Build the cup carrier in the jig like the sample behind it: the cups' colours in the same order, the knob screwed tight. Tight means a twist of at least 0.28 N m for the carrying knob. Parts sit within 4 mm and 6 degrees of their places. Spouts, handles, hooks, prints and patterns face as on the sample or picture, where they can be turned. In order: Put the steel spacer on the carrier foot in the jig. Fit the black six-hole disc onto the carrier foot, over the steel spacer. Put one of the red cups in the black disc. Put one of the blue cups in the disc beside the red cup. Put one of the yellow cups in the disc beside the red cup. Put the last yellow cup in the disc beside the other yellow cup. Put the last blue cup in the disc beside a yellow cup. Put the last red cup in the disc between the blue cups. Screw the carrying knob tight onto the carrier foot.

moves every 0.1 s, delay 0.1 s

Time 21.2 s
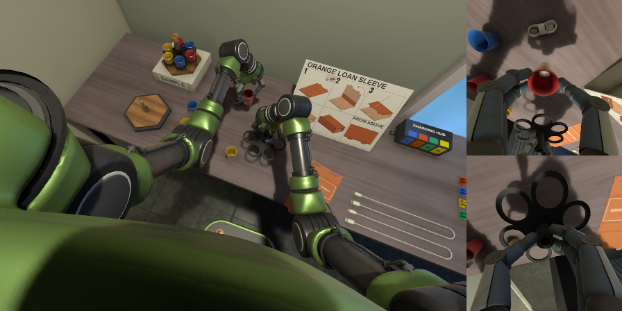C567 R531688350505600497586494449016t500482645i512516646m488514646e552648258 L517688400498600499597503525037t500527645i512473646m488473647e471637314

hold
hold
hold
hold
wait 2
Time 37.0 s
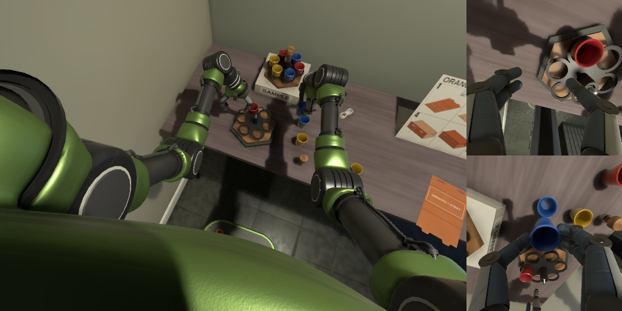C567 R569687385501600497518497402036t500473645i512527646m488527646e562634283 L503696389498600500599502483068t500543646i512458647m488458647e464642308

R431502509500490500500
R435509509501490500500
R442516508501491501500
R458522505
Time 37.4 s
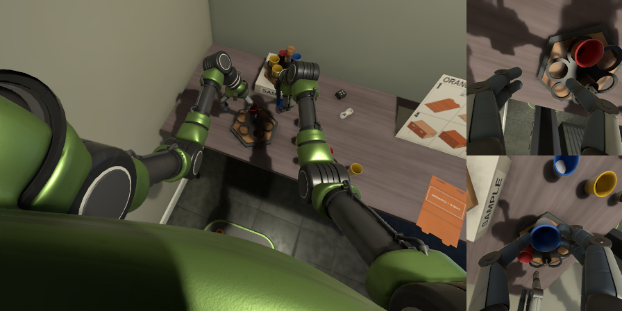C567 R547688389501600497529496404036t500473645i512527646m488527646e554632287 L503696389498600500599502483068t500543646i512458647m488458647e464642307

R474523502500496501500
R488517500
hold
hold
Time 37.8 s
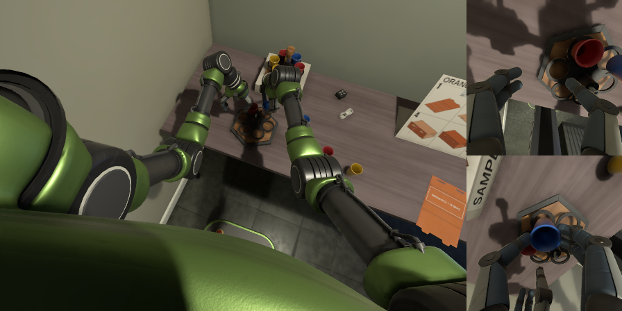C567 R536695391501600497535497406036t500473645i512527646m488527646e550629290 L503696389498600500599502483068t500543646i512458647m488458647e464642307

hold
hold
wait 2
R502499498
hold
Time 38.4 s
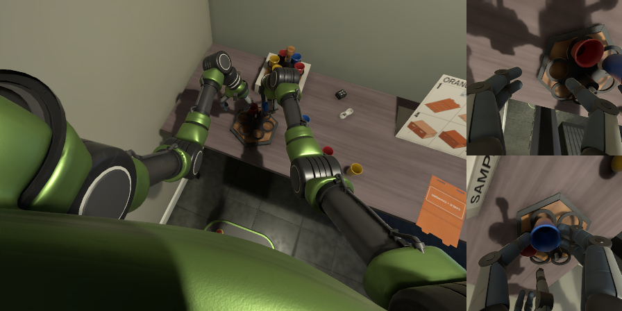C567 R536696391501600497535497406036t500473645i512527646m488527646e550629290 L503696389498600500599502483068t500543646i512458647m488458647e464642307

hold
hold
hold
R500501499501500499500
R500504499
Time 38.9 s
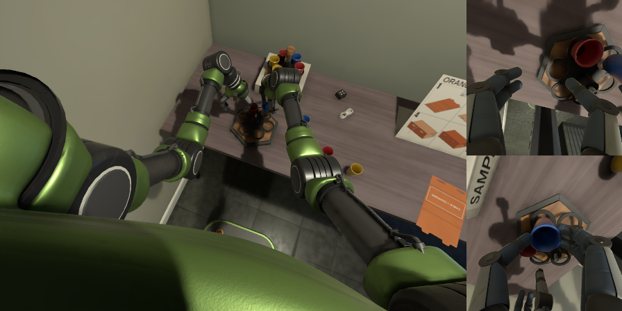C567 R536696391501600497535497406036t500473645i512527646m488527646e550629290 L503696389498600500599502483068t500543646i512458647m488458647e464642307

R500509499
R501513499
R501517499
R501519499
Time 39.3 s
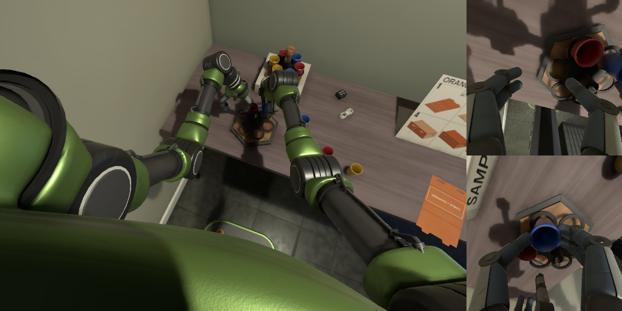C567 R536699391501600498535497406036t500473645i512527646m488527646e550629290 L503696389498600500599502483068t500543646i512458647m488458647e464642308

R500516498
R500512498
R500507498
hold
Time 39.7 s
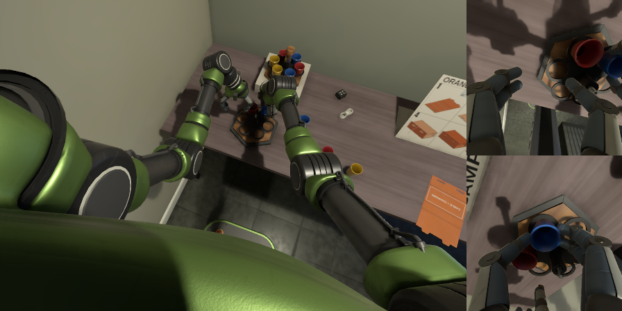C567 R536705391502600498535497406036t500473645i512527646m488527646e549628291 L503696389498600500599502483068t500543646i512458647m488458647e464642307

hold
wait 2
R500499499500501500500t500504499i500496499m500496499
R500499499500502500500t500501500i500500501m500500501
R500498498t500498500i500502500m500502500
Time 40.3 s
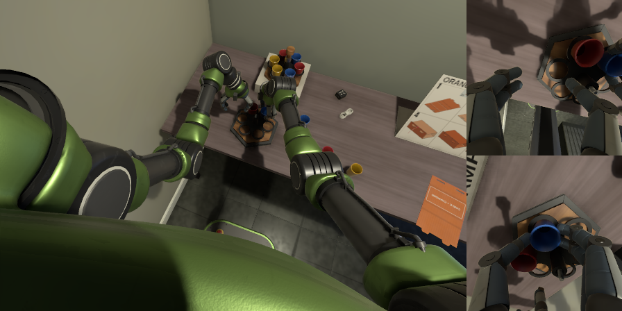C567 R536705391502600498535497406036t500473645i512527646m488527646e549627292 L503696389498600500599502483068t500543646i512458647m488458647e464642308

R501495498t500497500i500503500m500503500
R501488498t500496500i500504500m500504500
R503480497t500492500i500507500m500508500 L501498498
R512471490500498500500t500487500i500512500m500512500 L505494497
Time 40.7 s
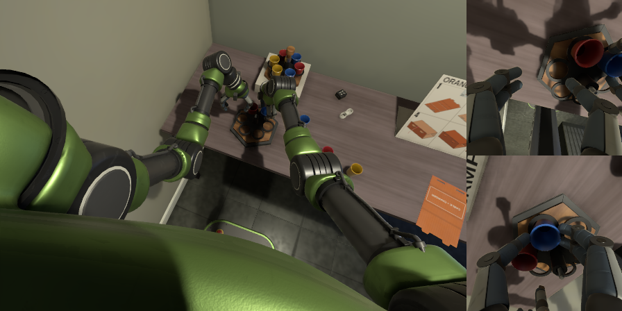C567 R536704391502600498533497406043t500470645i512530647m488530647e549628291 L503696389498600500599502483068t500543646i512458647m488458647e464642307

R523465482500496500500 L513489494500499500500
R536468472500494500500 L527486488500498500500
R547474464500492500500 L541485482500496500500
R554483458500490500500 L552487477500495500500
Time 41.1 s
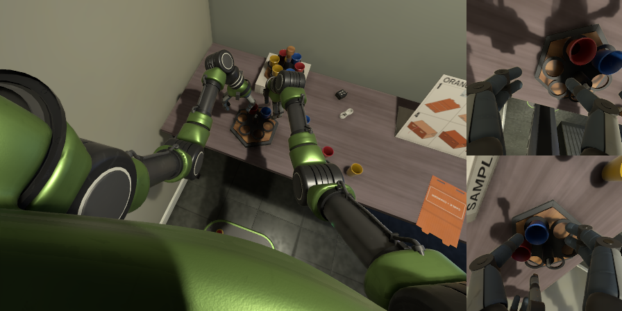C567 R542695387502600498536497407066t500458645i512541647m488541647e553634284 L506693387498600500599502484068t500543646i512458647m488458647e465642307

R558489456500490500500 L560489474500495500500
R558494455499490500500 L564492473500495500500
R558497455499490500500 L566494472500495500500
R558499455499489500500 L566496472500495500500
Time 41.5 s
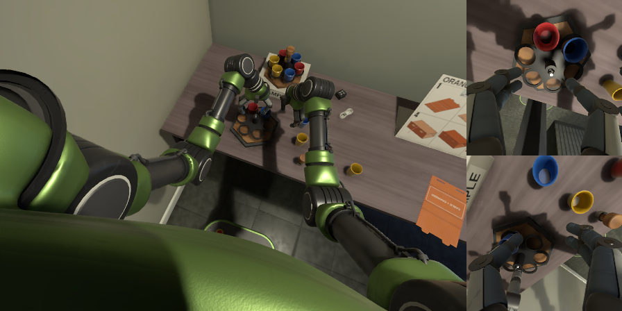C567 R557691376502600499545498411067t500457645i512542647m488541647e559642273 L521690382498600500599502489068t500543646i512458647m488458647e471643304

R558500455500489500500 L566497472500494500500
R558500455500490500500 L566499472500494499500
R558500455500490500500 L566501472501494499500
R558500456499490500500 L565506472501495499500
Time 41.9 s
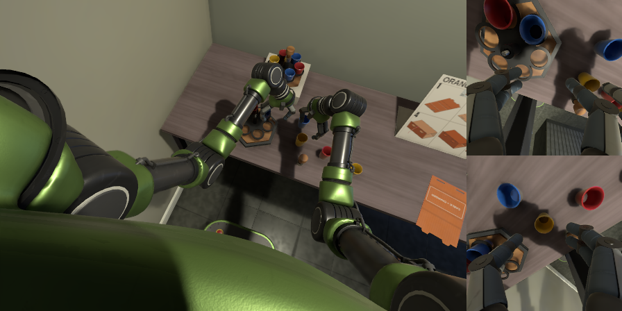C567 R578690360502600499556498417067t500457645i512542647m488541647e565646263 L545689372497600500600503496068t500543646i512458647m488458647e479641302

R558501456499490500500 L563511473501495500500
R558502456499490500500 L557520476500495500500
R557503456500490500500 L549528479500496499500
R557506456500490500500 L533531485500497499500
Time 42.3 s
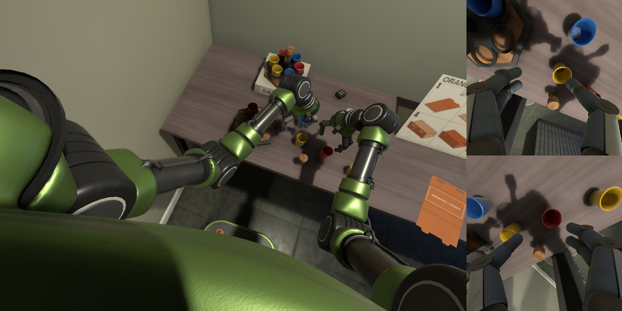C567 R596691346502600499565498424067t500457645i512542647m488541647e569648256 L565693364497600500600503501068t500543646i512458647m488458647e488638302

R556509456500490500500 L519529491
R552515459499490499500 L507520496
R546521464499491499500
R533525473
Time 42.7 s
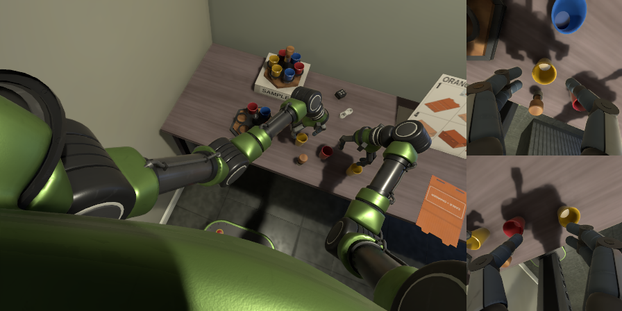C567 R612693334502600499572498431067t500457645i512542647m488541647e574648252 L573701361497600500600503504068t500543646i512458647m488458647e493635302

R520525483500496500500
R509519491
hold
hold
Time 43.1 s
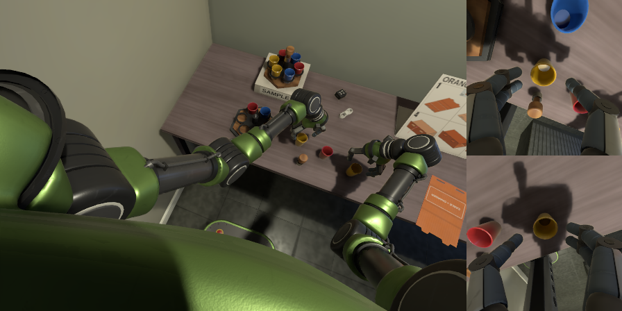C567 R623702326502600499577498436067t500457645i512542647m488541647e577648251 L574703360497600500600503504068t500543646i512458647m488458647e493635302

hold
R499499499 L499499499
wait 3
R498499500
R497499500
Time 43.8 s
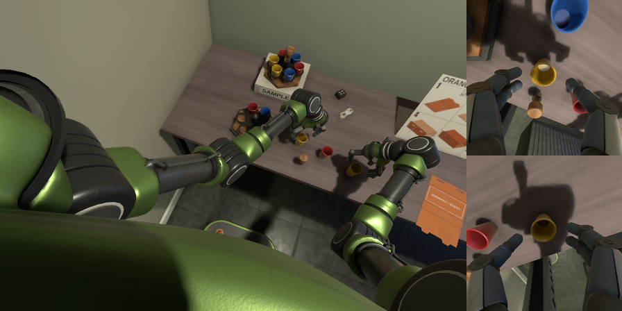C567 R624703325502600499577498436067t500457645i512542647m488541647e577648251 L574703360497600500600503504068t500543646i512458647m488458647e493635302

hold
hold
hold
L498505499t500496500i500504500m500504500
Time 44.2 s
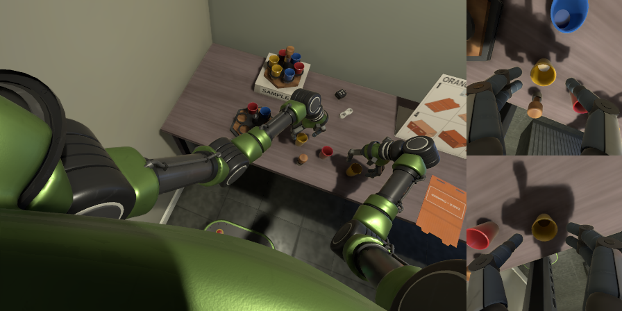C567 R623703325502600499577498436067t500457645i512542647m488541647e577648251 L574703360497600500600503504068t500543646i512458647m488458647e494635302

L498511499t500495500i500505500
L498515499i500505500m500505500
L498516500t500495500i500505500m500505500
L498513500t500495500i500505500m500505500
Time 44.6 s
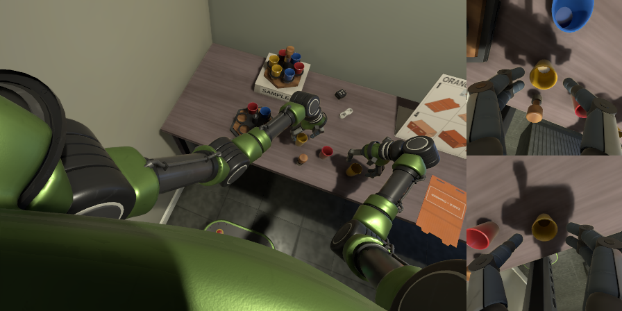C567 R623703325502600499577498436067t500457645i512542647m488541647e577648251 L574706360497600500600503504059t500538646i512462647m488462647e494635303

L498510500t500495500i500505500m500505500
Lt500495500i500505500m500506500
Lt500494500i500505500m500506500
L499500499t500494500i500505500m500506500
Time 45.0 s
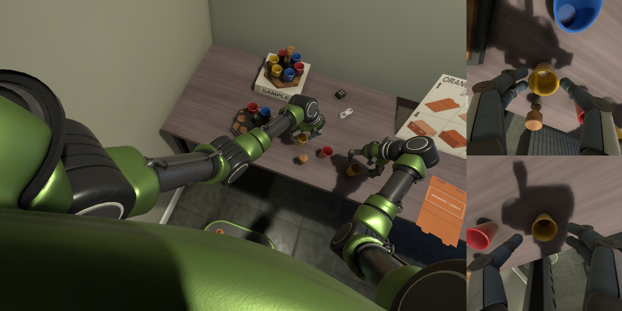C567 R623703325502600499577498436067t500457645i512542647m488541647e577648251 L574710360497600500600503504048t500533646i512468647m488468647e494634303

Lt500494500i500505500m500506500
Lt500494500i500505500m500506500
Lt500499499i500505500m500502499
Lt500496499i500502500m500504499
L498498499t500492498i500504499m500506498
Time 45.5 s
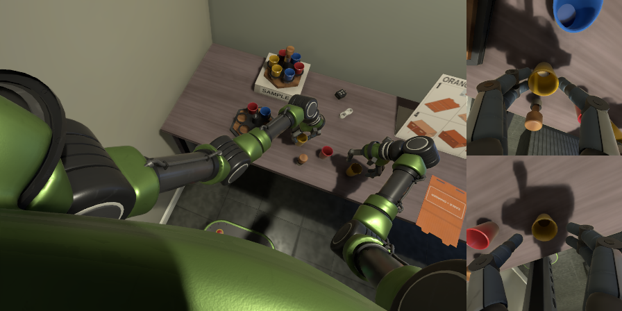C567 R623703325502600499577498436067t500457645i512542647m488541647e577648251 L574710360497600500600503504039t500528646i512473647m488472648e494634303

L497491500t500488497i500506498m500509498
L494481501i500507498
L484469506t500489497i500508498m500510498
L471461511
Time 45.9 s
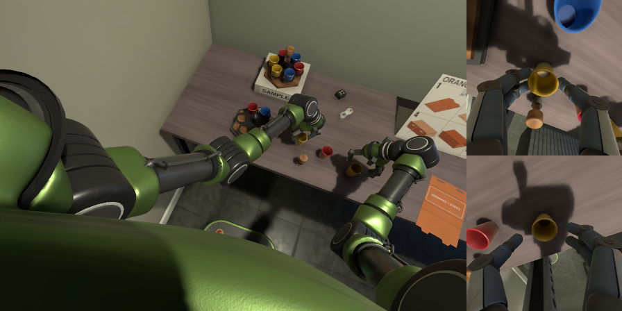C567 R623703325502600499577498436067t500457645i512542647m488541647e577648251 L573709360497600500600503504037t500527646i512473647m488472647e494635303

L457458517
L447459521
L441462523
L438465524
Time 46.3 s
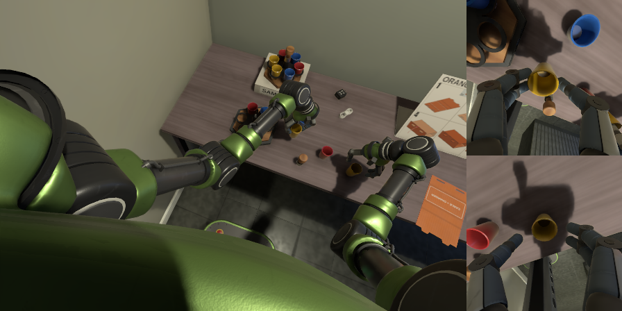C567 R623703326502600499577498436067t500457645i512542647m488541647e577648251 L562696365498600500600502504037t500527645i512473647m488472647e486639301

L436468525
L435470526
L433475526
L432480527
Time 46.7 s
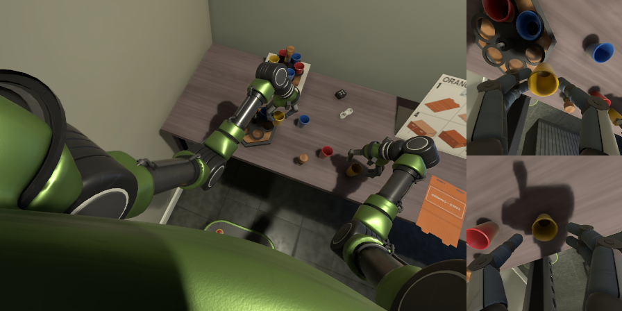C567 R623703325502600499577498436067t500457645i512542647m488541647e577648251 L543685373498600500600502504037t500527645i512473647m488472647e477642302

L432490527
L434502526
L444520522
L456536517
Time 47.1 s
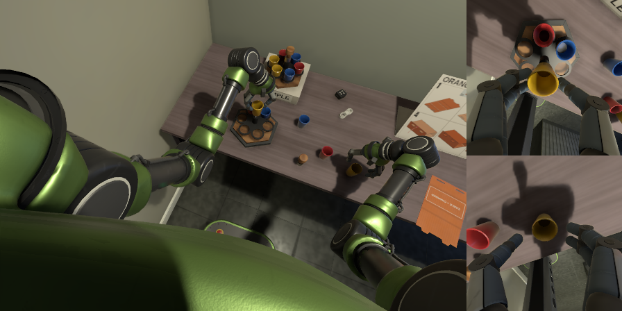C567 R624703325502600499577498436067t500457645i512542647m488541647e577648251 L522681382498600500600502504037t500527645i512473647m488472647e470643304

L472541510
L485537505
L493524501
hold
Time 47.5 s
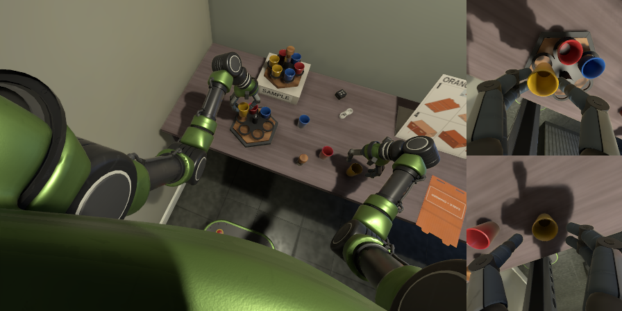C567 R624703325502600499577498436067t500457645i512542647m488541647e577648251 L511693387498600499600502504037t500527645i512473647m488472647e466644305

L499504499
hold
hold
hold
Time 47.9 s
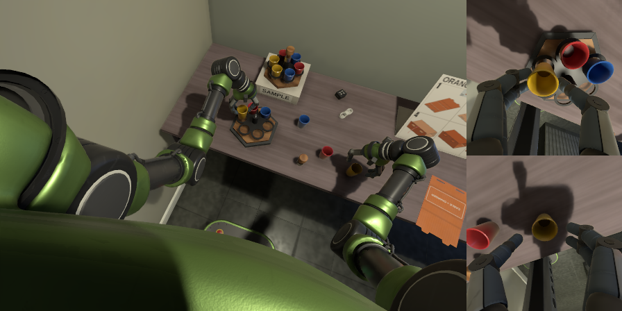C567 R624703325502600499577498436067t500457645i512542647m488541647e577648251 L510696387498600500600502504037t500527645i512473647m488472647e465644304

L500501500
L500504500499499500500
L500509500
L500513500
L499517500
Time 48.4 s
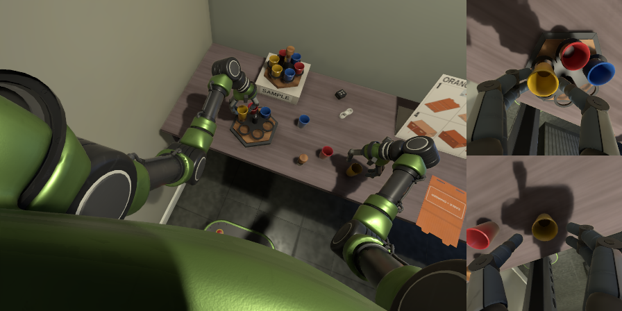C567 R624703325502600499577498436067t500457645i512542647m488541647e577648251 L510697387497600499600503505037t500527645i512473647m488472647e466644305

L499518499
L499516499
L500513499
L500508499
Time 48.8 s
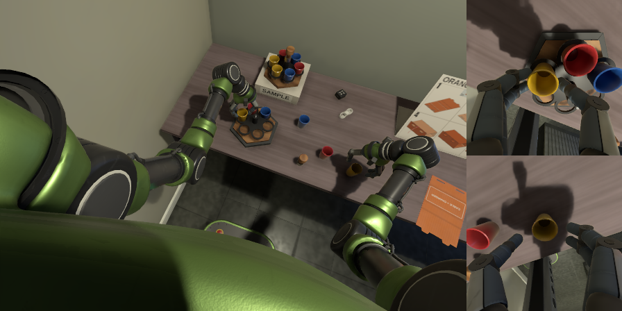C567 R624703325502600499577498436067t500457645i512542647m488541647e577648251 L510703387497600499600503505037t500527645i512473647m488472647e466643305

hold
hold
hold
R500505499t500504500i500496500m500496500 L499499499500499499500t500492498i500506498m500507498
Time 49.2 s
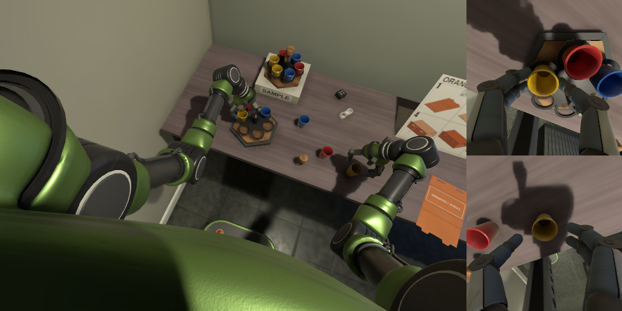C567 R624703325502600499577498436067t500457645i512542647m488541647e577648251 L510705387497600499600503505037t500527645i512473647m488472647e466643305

R500511499499500500500t500505500i500495500m500495500 Lt500497500i500502500m500503500
R500516499t500505500i500495500m500495500 L499497499t500501500i500499500m500499500
R499516499t500505500i500495500m500495500 L499496499500499500500t500502500i500498500m500498500
R499514499t500505500i500495500m500495500 L499494499t500503500i500497500m500497500
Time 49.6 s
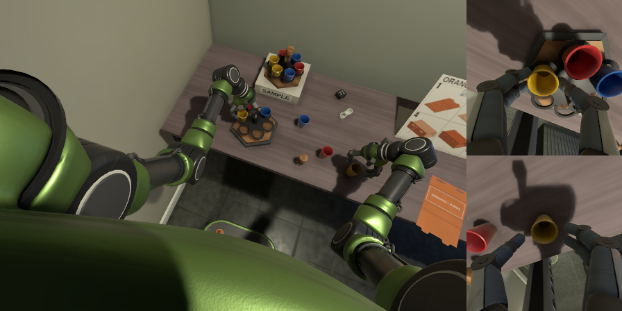C567 R624706325502600498577497436059t500461645i512538647m488538647e578648251 L511705387498600499600502506039t500528646i512472647m488471647e466643305

R499510499t500505500i500495500m500495500 L499491499t500504500i500496500m500496500
Rt500505500i500495500m500495500 L499486500t500509500i500493500m500493500
Rt500505500i500495500m500495500 L499482502
Rt500505500i500495500m500495500 L499479507500498500500t500505500
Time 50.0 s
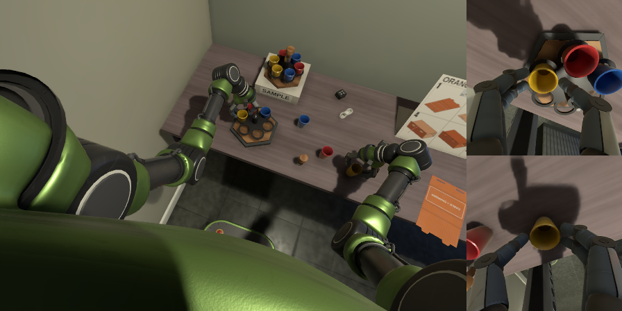C567 R624710325502600498577497436048t500467645i512532647m488532647e578648251 L510703387498600499600502506048t500533646i512468647m488467647e465644305

Rt500505500i500495500m500495500 L498477514500495500500
Rt500505500i500495500m500495500 L497478522500492500500m500500499
Rt500499500i500499500m500495500 L496481528500491500500
Rt500502499i500498499m500498499 L496485532501490500500
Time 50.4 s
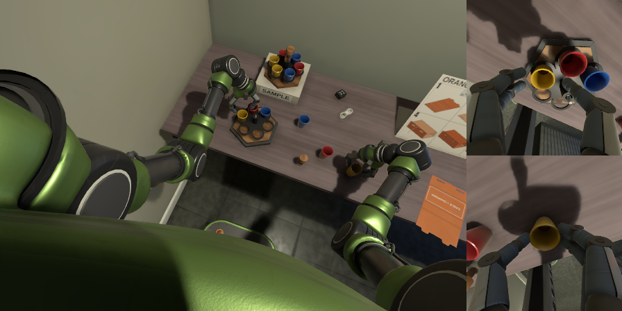C567 R624710325502600498577497436040t500471645i512528647m488528647e578648251 L510697390498600499600502509056t500537646i512464647m488463647e466642308

R499498499t500507498i500495498m500496498 L496490533501490500500
R498491500t500511497i500492498m500494498 L496497529501491500500
R496482501t500511497 L497503523501493500500
R485470505t500510498 L497508514501495500500
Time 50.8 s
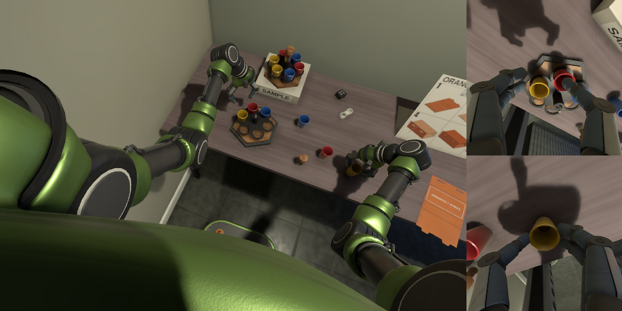C567 R623709325502600498577497436038t500472645i512527646m488526646e578648251 L509693401498600499598502521056t500537646i512464647m488464646e467637315

R473463510t500509498m500493499 L498509507
R458462516 L499507502
R447466521i500492498
R439473524
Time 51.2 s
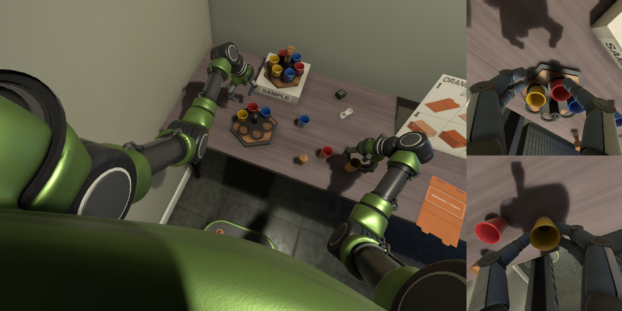C567 R617699328502600498577497436037t500473645i512528646m488526646e575649251 L509695405498600499597502525056t500537646i512464647m488464646e467636318

R435479525500500500500
R433484526
R432487527 L499499499
R432489527
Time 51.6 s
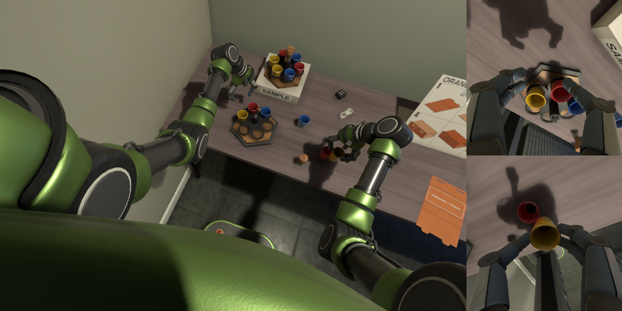C567 R597692336503600498577496436037t500473645i512528646m488526647e569650251 L509696405498600500597502525056t500537646i512464647m488464646e468636318

R432490527
R432490527
R432491527
R432491527
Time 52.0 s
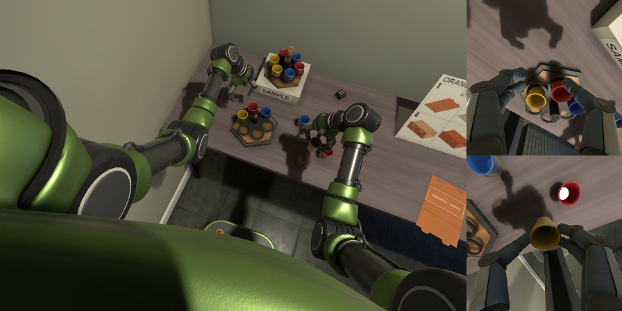C567 R578689344503600497577496436037t500473645i512528646m488526647e564649254 L509696405498600500597502525056t500537646i512464647m488464646e468636318

R432490527
R431490527
R432491527
R432492527
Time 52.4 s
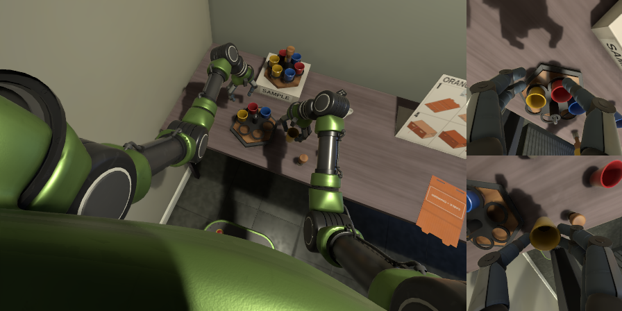C567 R554686355503600497577496436037t500473645i512528646m488526647e559648260 L509696405498600500597502525056t500537646i512464647m488464646e468636318

R432494527
R432498527
R433504526
R438514524
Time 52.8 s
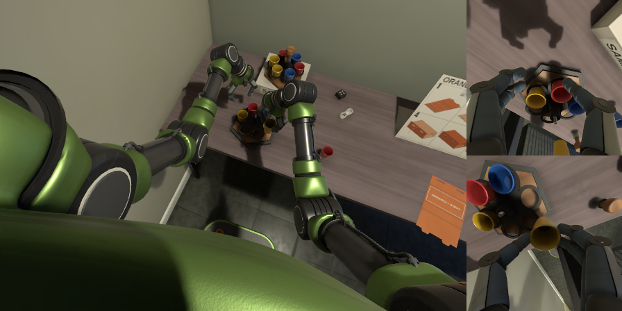C567 R533685364503600497577496436037t500473645i512528646m488526647e552644269 L509696405498600500597502525056t500537646i512464647m488464646e468636317

R446522521
R462528514
R478528507
R490520502
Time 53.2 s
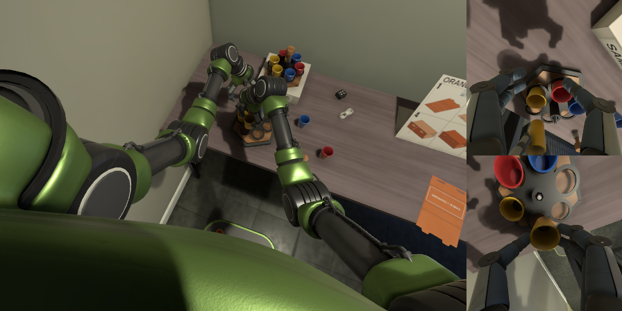C567 R515690371503600497577496436037t500473645i512528646m488526647e545639276 L509696405498600500597502525056t500537646i512464647m488464646e468636317

R497511500
hold
hold
hold
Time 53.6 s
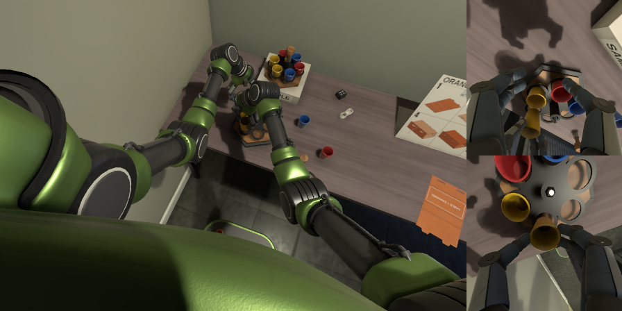C567 R512696372502600498577497436037t500473645i512528646m488526647e544638277 L509696405498600500597502525056t500537646i512464647m488464646e468636317

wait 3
R502499498 L501499498
hold
R502499498
L501499499
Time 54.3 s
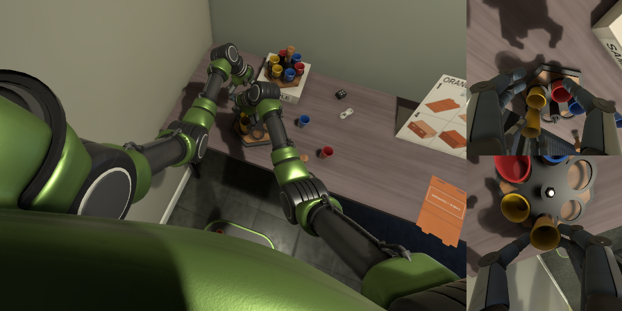C567 R512696372502600498577497436037t500473645i512528646m488526647e544638277 L509696405498600500597502525056t500537646i512464647m488464646e468636317

hold
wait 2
R500501499
R500504499
R500509499
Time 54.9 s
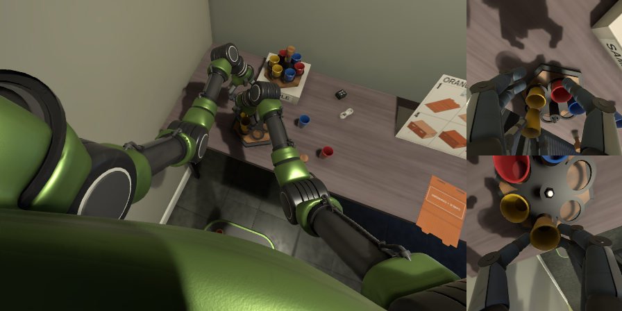C567 R512696372502600498577497436037t500473645i512528646m488526647e544638277 L509696405498600500597502525056t500537646i512464647m488464646e468636317

R500513498
R501517498
R501518498
R501517499
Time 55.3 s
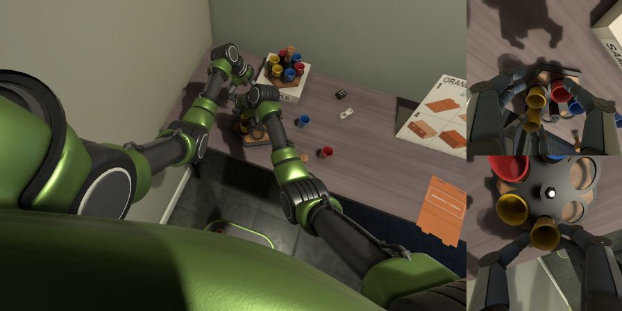C567 R512700372502600498577497436037t500473645i512528646m488526647e544638277 L509696405498600500597502525056t500537646i512464647m488464646e468636317

R500513499
hold
hold
hold
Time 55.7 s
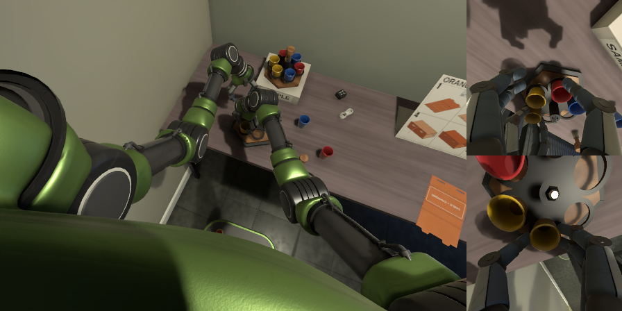C567 R512705372502600498577497436037t500473645i512528646m488526647e544638278 L509696405498600500597502525056t500537646i512464647m488464646e468636317

hold
R501499499500501500500t500504499i500496499m500496499
R501499499500502500500t500501500i500500501m500499500
R501498499t500498500i500502500m500502500
R500496498t500497500i500503500m500503500
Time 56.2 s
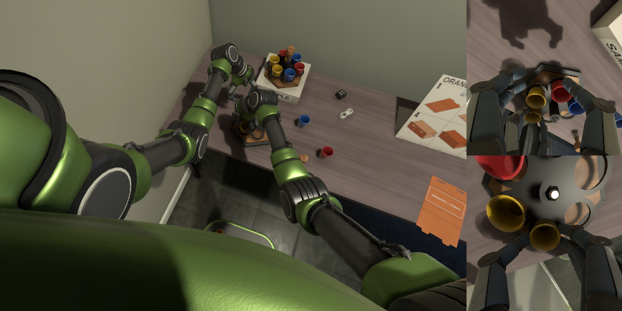C567 R512705372502600498576497436038t500472645i512528647m488527647e544638278 L509696405498600500597502525056t500537646i512464647m488464646e468636317

R500489498t500496500i500504500m500504500
R502482499t500492500i500507500m500509500
R511472500500502500500t500488500i500511500m500513500
R523467502500505500500
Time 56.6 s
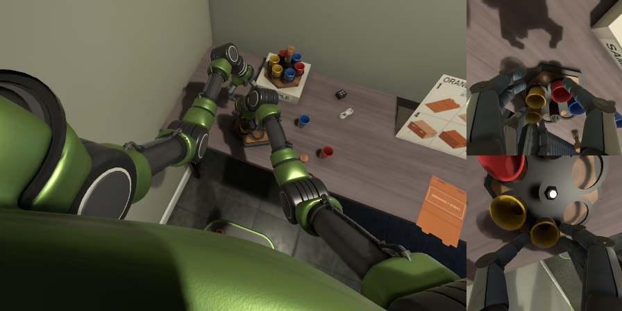C567 R512702372502600498576497435047t500467645i512532647m488531647e544638277 L509696405498600500597502525056t500537646i512464647m488464646e468636317

R539468505500508500500
R552474507500510500500i500503500
R561482509500511500500
R565489510500512500500
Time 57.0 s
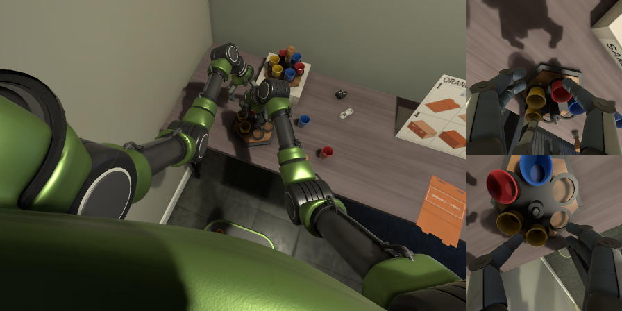C567 R522693374502600498571497430066t500458645i512541647m488542647e548639277 L509696405498600500597502525056t500537646i512464647m488464646e468636318

R567494510500513500500
R567498510500513499500
R568501510500513499500
R567503510500513499500
